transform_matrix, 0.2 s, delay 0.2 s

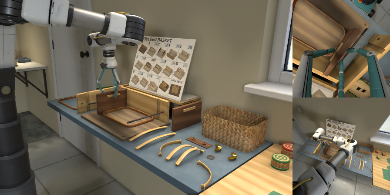R 527 -43 108, 4 1 -100, 4 100 1, 47, tips 0 -32 200, 25 14 199, -25 15 200. Base. Camera -317 -1084 483, 70 65 -28, 68 -73 0
matrix: -0.998 0.045 0.037 0.527 0.045 0.999 0.006 -0.043 -0.037 0.007 -0.999 0.108; gripper: 0.047; thumb: 0.000 -0.032 0.200; index: 0.025 0.014 0.199; middle: -0.025 0.015 0.200
base: 0.000 0.000 0.000

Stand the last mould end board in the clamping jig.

matrix: -0.998 0.045 0.037 0.527 0.045 0.999 0.006 -0.043 -0.037 0.007 -0.999 0.124; gripper: 0.046; thumb: 0.000 -0.030 0.200; index: 0.026 0.014 0.199
